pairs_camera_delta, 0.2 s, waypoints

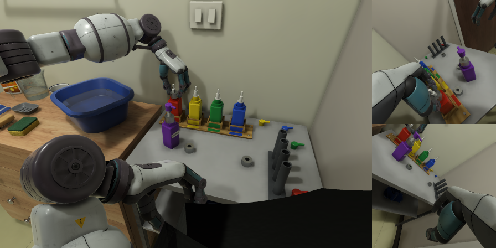R -12 186 428, 37 85 38, 68 -52 52, 50, tips 22 23 154, 30 93 155, 6 93 154. L -45 -132 845, 2 83 56, -89 -24 39, 25, tips 21 -33 153, 30 -83 155, 6 -73 153. Base. Camera 1306, -2 -82 -57

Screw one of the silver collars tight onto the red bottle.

R: position x=+0 y=+0 z=+0 grip=+1 thumb thumb_x=+0 thumb_y=+0 thumb_z=+0 index index_x=+0 index_y=-1 index_z=+0 middle middle_x=+0 middle_y=+0 middle_z=+0 | L: position x=-1 y=+1 z=+0 rotation rx=-0.2 ry=-7.9 rz=-5.5 grip=+1 thumb thumb_x=+0 thumb_y=-1 thumb_z=+0 index index_x=+0 index_y=-1 index_z=+0 middle middle_x=+0 middle_y=-2 middle_z=+0 | base forward=+0 left=+0 turn_left=+0.0
